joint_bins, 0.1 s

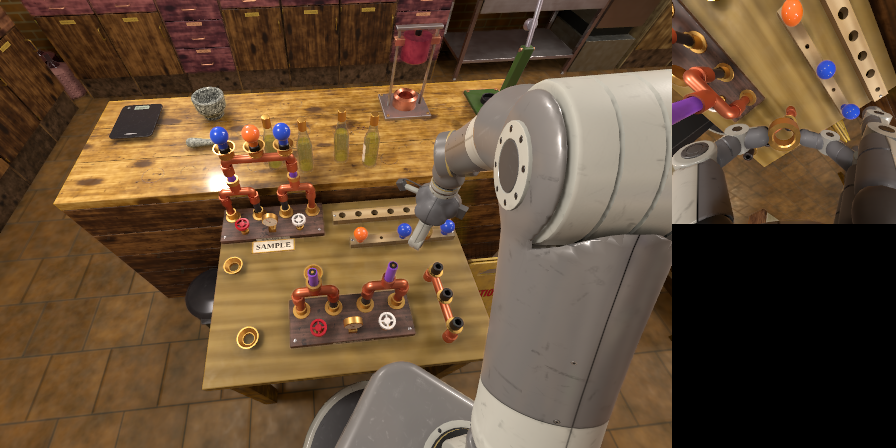R joints -45 25 -20 113 -1 50 8, 495 233 249, 1 0 -100, 100 -5 1, 33, tips 0 -30 157, 30 108 170, 0 27 159, -30 108 170. Torso joints 844. Base. Head 32 55. Camera 1 195 922, 48 30 -82, 53 -85 0

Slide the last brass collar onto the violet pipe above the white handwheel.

124 117 131 136 121 130 120 31 128 128 128 128 128 128 128 128 128 128 128 128 128 128 128 128 128 128
